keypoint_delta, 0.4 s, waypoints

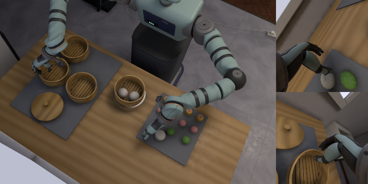R -373 997 587, 0 100 0, -97 0 -26, 28, tips 13 19 104, 18 59 105, 4 60 105. L 130 1057 319, 0 100 0, 71 0 70, 58, tips 12 -4 105, 18 -75 105, 3 -75 106. Base. Camera 1916, 6 89 44, 100 -7 0

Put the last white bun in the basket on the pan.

R499500500502500501502501500t500500500i500500500m500500500 L506496500503501504496501497t500502500i500498500m500498500 B500500500
